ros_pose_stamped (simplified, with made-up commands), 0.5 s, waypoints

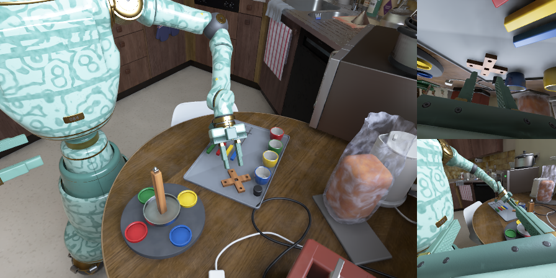R 376 -107 262, -22 97 -7, 97 22 11, 110. L 479 388 55, 66 -16 -74, 24 97 0, 36. Base. Camera 938 8 648, -65 41 -64, 52 85 1
right_pose: {position: {x: 0.3755, y: -0.1068, z: 0.2625}, orientation: {x: -0.424, y: -0.596, z: -0.456, w: 0.507}}
right_gripper: {position: 0.1100}
left_pose: {position: {x: 0.4785, y: 0.3884, z: 0.0548}, orientation: {x: 0.110, y: 0.926, z: -0.044, w: 0.360}}
left_gripper: {position: 0.0361}
base: {forward: 0.0000, left: 0.0000, turn_left: 0.000}

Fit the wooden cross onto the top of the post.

right_pose: {position: {x: 0.3754, y: -0.1069, z: 0.2624}, orientation: {x: -0.424, y: -0.596, z: -0.456, w: 0.507}}
left_pose: {position: {x: 0.4835, y: 0.3863, z: 0.0213}, orientation: {x: 0.106, y: 0.926, z: -0.042, w: 0.359}}
